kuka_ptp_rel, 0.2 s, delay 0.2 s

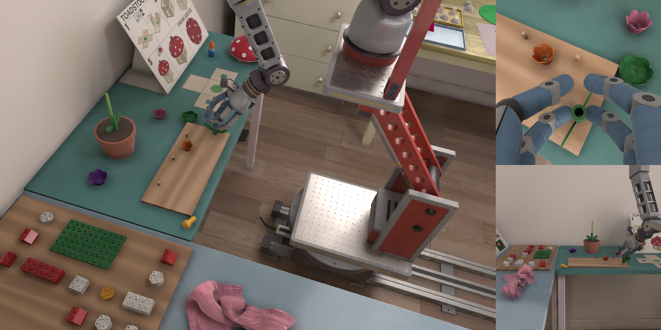R joints -29 70 136 0 -70 90, 542 218 74, 61 33 -72, 48 -88 0, 9, tips 18 -12 146, 18 13 146, -18 14 147, -18 -14 147. Torso joints 601. Camera 236 1086 938, 13 -64 -76, -95 -29 8

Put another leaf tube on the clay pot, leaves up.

PTP_REL {A1 -0.01, A2 -0.95, A3 0.55, A4 0.01, A5 0.40, A6 0.00}
GRIP(9.0)
